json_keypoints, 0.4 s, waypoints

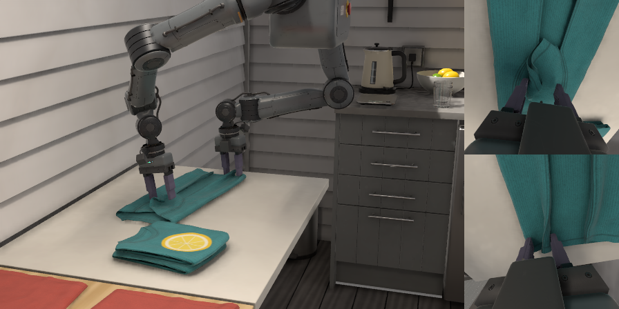R 287 -182 33, -9 1 -100, 98 -16 -9, 37. L 403 136 43, -17 2 -98, -97 15 18, 55. Base. Camera -336 1748 647, 30 -92 -26, -95 -31 -1
{"right": {"points": [297.5, -183.2, 152.0, 258.9, -177.5, 35.1, 314.5, -186.2, 30.0]}, "left": {"points": [424.3, 133.9, 160.7, 366.8, 142.1, 49.1, 439.9, 130.6, 35.9]}, "base": [0.0, 0.0, 0.000]}

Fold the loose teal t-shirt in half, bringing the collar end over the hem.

{"right": {"points": [372.3, -195.0, 145.9, 318.5, -186.4, 35.3, 372.8, -195.0, 22.6]}, "left": {"points": [520.9, 124.3, 153.1, 463.4, 132.5, 41.6, 536.5, 121.0, 28.4]}, "base": [0.2, 0.0, 0.000]}
